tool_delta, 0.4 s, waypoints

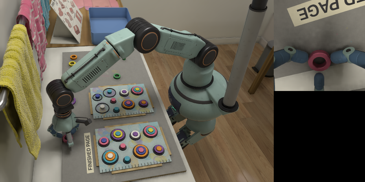R -210 818 570, -1 100 -1, -55 -1 -83, 41, tips 0 -29 133, 25 14 132, -25 14 133. Base. Camera 839, 6 68 73, 100 -9 0

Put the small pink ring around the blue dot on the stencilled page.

R500500502500500500491t500506500i496498500m505498500 B500500500
